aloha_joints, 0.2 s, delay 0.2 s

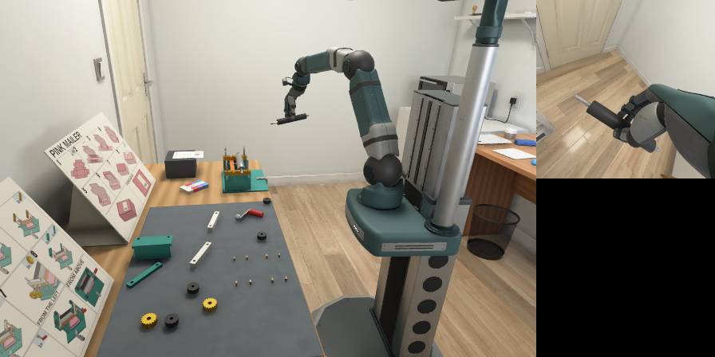R joints 69 25 76 54 6, 289 -557 167, -2 22 -98, 27 -94 -21, 19, tips 14 30 124, 23 63 125, 5 64 125. Torso joints 470. Base. Camera 465 982 527, -5 -92 -39, -100 5 1
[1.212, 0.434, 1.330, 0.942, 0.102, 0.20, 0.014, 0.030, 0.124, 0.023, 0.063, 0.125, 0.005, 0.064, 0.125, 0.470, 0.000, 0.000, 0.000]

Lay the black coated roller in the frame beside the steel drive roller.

[1.045, 0.501, 1.203, 1.139, 0.003, 0.04, 0.019, 0.065, 0.107, 0.021, 0.044, 0.118, 0.006, 0.048, 0.117, 0.470, 0.000, 0.000, 0.000]
